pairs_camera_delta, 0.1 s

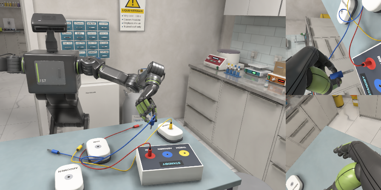R -653 -87 869, 71 69 -14, -63 53 -57, 96, tips 15 -12 123, 21 106 124, 4 106 125, -13 107 122, -28 104 102. L 36 98 858, 38 89 -23, 84 -24 48, 4, tips 17 -34 124, 16 -60 125, 7 -45 65, -10 -42 58, -22 -41 52. Base. Camera 608, 3 -94 -35

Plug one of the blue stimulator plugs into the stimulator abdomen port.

R: position x=+0 y=+0 z=+0 | L: position x=+41 y=+26 z=+3 rotation rx=-7.1 ry=+1.3 rz=-1.3 grip=-4 thumb thumb_x=+1 thumb_y=-6 thumb_z=-1 index index_x=+1 index_y=+6 index_z=-2 middle middle_x=+0 middle_y=+0 middle_z=+0 ring ring_x=+0 ring_y=+0 ring_z=+0 little little_x=+0 little_y=+0 little_z=+0 | base forward=+0 left=+0 turn_left=+0.0
